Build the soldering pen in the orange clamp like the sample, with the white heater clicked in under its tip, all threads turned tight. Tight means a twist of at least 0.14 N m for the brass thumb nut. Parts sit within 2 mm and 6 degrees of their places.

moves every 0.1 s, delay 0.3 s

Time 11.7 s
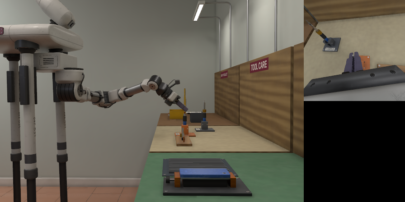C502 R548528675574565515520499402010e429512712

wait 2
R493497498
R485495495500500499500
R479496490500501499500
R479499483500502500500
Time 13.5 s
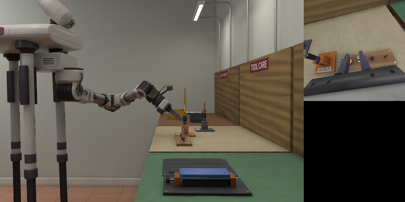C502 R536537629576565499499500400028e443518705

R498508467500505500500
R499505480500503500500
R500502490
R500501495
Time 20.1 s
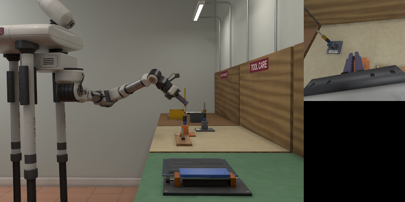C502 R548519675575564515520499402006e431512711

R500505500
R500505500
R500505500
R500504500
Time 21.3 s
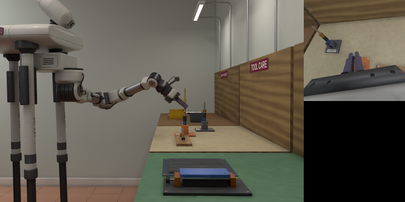C502 R548523675575564515520499402006e430514711

hold
hold
R493498498
R486497496
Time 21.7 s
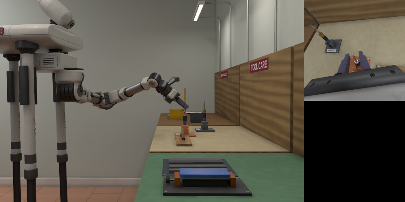C502 R548524675575564515520499402028e430515711

R480498491500501500500
R479502485
R485509474500503501500
R492516464500505501500
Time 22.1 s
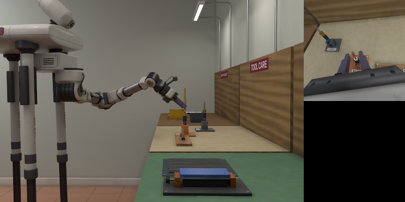C502 R544523674575564515520499402028e428515712

R497521456500506500500
R498523452500506500500
R498522451500507500500
R497522452500507501500e520509490
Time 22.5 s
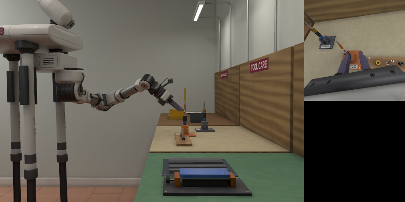C502 R538528662576565511515500401028e427517712

R497522454499506501500e520509489
R498520459500506500500e519510488
R499514470500504500500e514507492
R499508482500502500500
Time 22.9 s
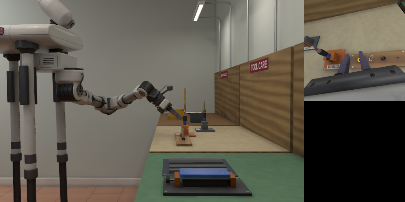C502 R537537642576565504506500400028e435522707

R499504491500502500500
R499502496
R500501499
hold
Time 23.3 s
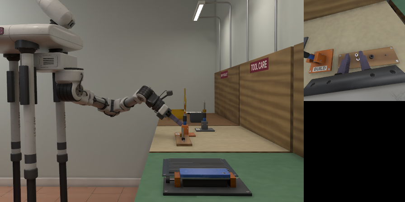C502 R536543630576565500501500400028e441525704

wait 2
R503505500
R505512500
R508520500
R509523500
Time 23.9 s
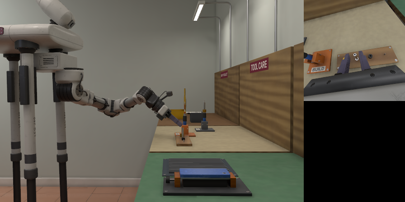C502 R536543630576565499500500400028e442525703

R508520500
R506515499
R503508499
R501503500
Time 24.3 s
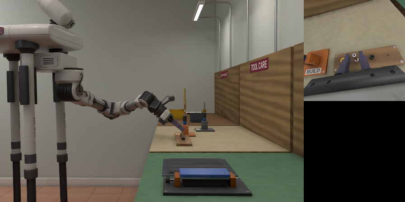C502 R539550630576565500500500400028e441529702

hold
R500500500500500500472
hold
hold
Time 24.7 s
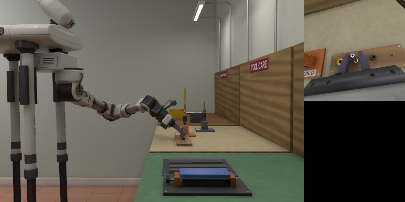C502 R540554630576565500500500400028e442531701

hold
hold
hold
hold
hold
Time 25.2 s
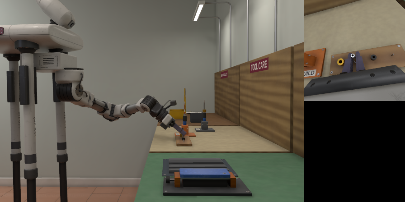C502 R540554630576565500500500400009e442531701

R500491500
R500481501
R500467501
R500456502e510473504
R501449506
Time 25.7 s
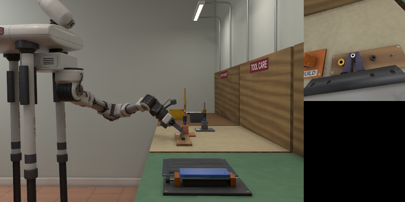C502 R541552630576565500500500400008e442531701

R501447511
R503448519
R504452526500499500500
R506460537500496500500
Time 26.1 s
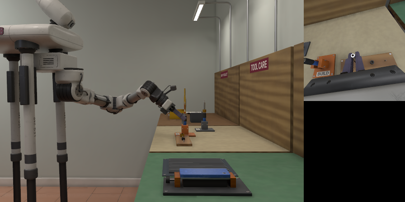C502 R541533631576565500500500400008e445521703

R507467545500492500500
R507476551500491500500
R508484553500491500500
R508492554500491499500
